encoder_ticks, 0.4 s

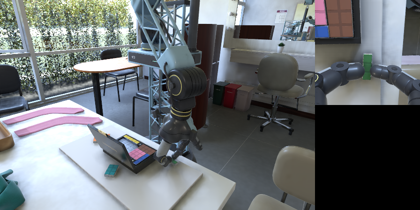R joints -36 61 30 87 -41 51 -99, 489 576 22, 0 -15 -99, -100 -4 0, 7, tips 0 -17 159, 30 122 159, 0 14 161, -30 121 160. Torso joints 563. Base. Camera 887 933 438, -63 -68 -38, -74 68 1
1640,2744,2386,3033,1580,2633,923,7,0,-17,159,30,122,159,0,14,161,-30,121,160,563,0,0,2048

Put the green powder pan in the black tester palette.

1642,2737,2389,3036,1584,2637,921,4,0,-16,157,30,118,162,0,11,158,-30,116,165,563,0,0,2048
